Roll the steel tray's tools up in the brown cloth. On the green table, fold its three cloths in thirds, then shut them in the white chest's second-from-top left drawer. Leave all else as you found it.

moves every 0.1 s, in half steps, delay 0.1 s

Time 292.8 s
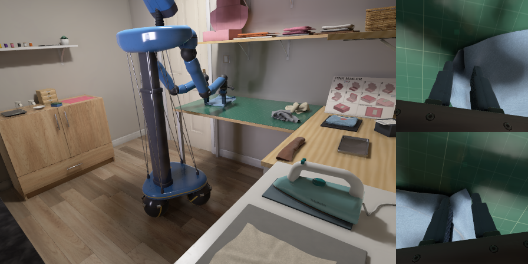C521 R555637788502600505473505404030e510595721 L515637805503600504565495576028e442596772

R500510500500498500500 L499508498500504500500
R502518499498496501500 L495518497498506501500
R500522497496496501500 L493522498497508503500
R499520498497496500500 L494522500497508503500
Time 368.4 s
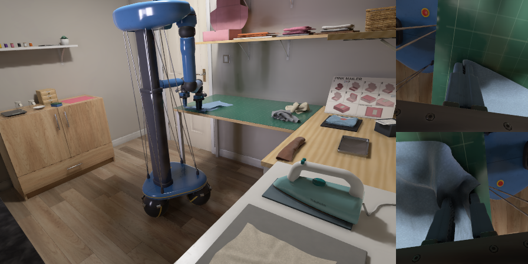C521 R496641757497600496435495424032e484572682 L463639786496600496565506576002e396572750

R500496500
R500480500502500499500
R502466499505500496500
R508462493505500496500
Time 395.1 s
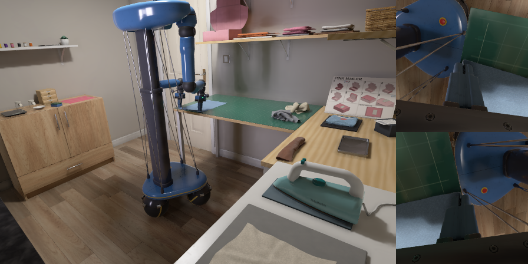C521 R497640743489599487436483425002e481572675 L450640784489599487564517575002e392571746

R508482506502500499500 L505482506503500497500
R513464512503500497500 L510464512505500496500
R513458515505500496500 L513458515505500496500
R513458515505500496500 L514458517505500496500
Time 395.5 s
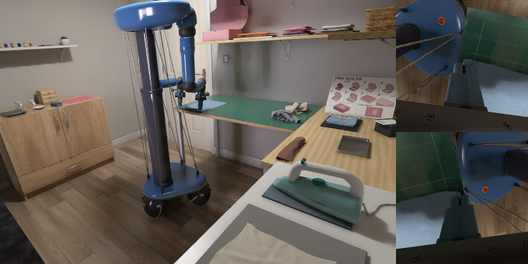C521 R499635745490599489436485425002e482572676 L452635785491599489564515575002e392572747

R516460515505500496500 L517460517505500496500
R518462518503500495500 L518462518505500496500
R522466523502500496500 L522466523
R526468527503500497500 L525468526504500499500
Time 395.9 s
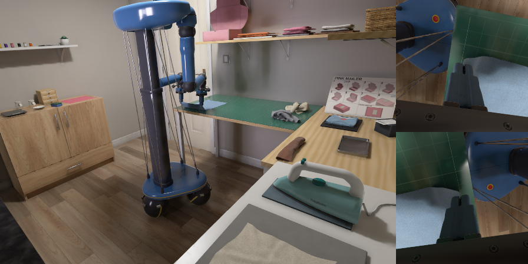C521 R502627748493599492435489425002e482572677 L455627789494599492564510576002e393572748

R529472531503500497500 L529472531504500499500
R530474532505500496500 L530474532503500497500
R530476532 L530476535503500497500
R530480532503500497500 L529480533503500497500
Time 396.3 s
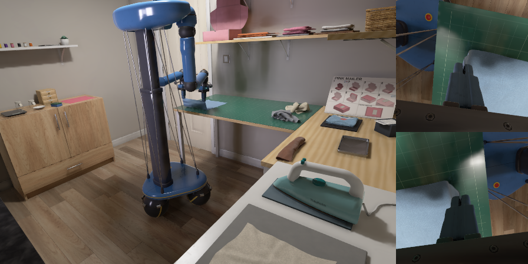C521 R509620756496600495435493424002e485572686 L462620796496600494565507576002e402572753

R532488534 L530488532
R532494534498500501500 L532494534498500501500
R533498535497500503500 L533500535497500503500
R533504535496500501500 L533502535497500503500
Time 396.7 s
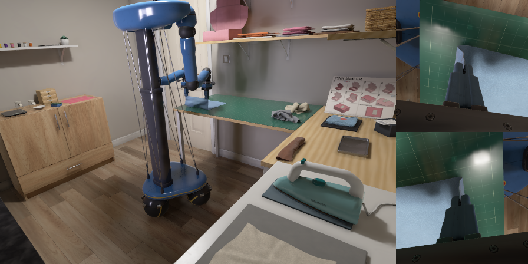C521 R516618763495600495435493424002e489572695 L469618804496600494565507576002e410572760

R532506534496500501500 L533506535497500503500
R530508532497500503500 L532508534497500503500
R529514531495500504500 L529514531495500504500
R528520529494500505500 L526520527494500505500
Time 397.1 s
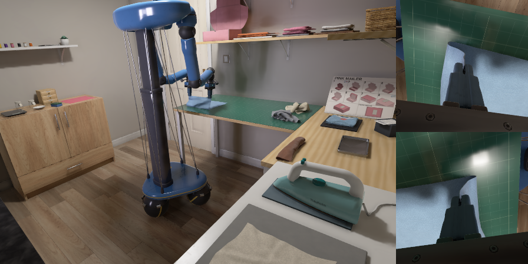C521 R523619770494599492435490424002e493570702 L475619810494599492564510576002e417570766

R528526529494500505500 L526526527494500505500
R526530527494500505500 L526530527494500505500
R523530527492500507500 L525530526492500507500
R523530527492500507500 L525532526494500505500
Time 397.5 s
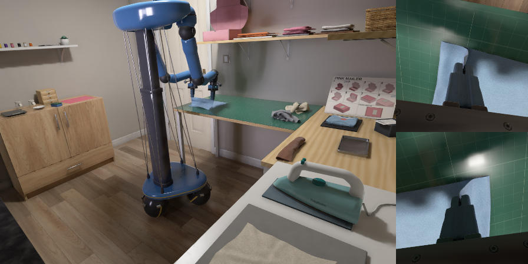C521 R529625776490599487436483425002e499566712 L481625817489599487564517575002e426567773

R525534526494500505500 L522534526494500505500
R522538523494500505500 L521538524494500505500
R521540521494500505500 L522540523494500505500
R520538520495500504500 L520538520494500505500
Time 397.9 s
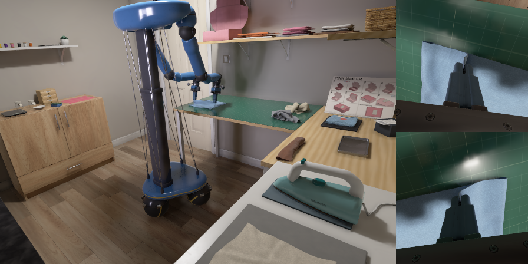C521 R534633782484597481437476426002e506560724 L486633822485597482563524574002e436561782

R510522512497500503500 L510522512
R503506503 L503506503
hold
hold
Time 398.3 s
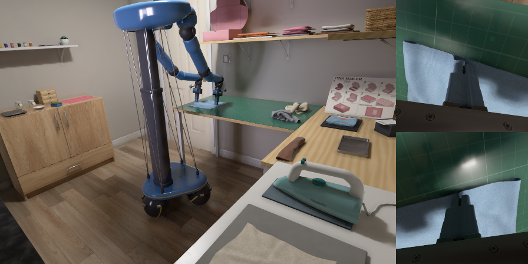C521 R537639785482596479438472427002e510554732 L489639825482596479562527573002e442555788

hold
hold
hold
hold
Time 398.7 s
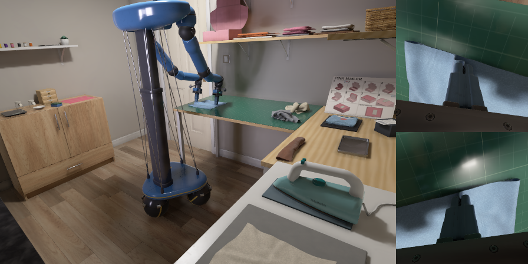C521 R536638785482596479438473427002e510554731 L489638825483596479562527573002e442556788

hold
R504504505 L504502505
R509508511 L509506511
R512508514 L510508515
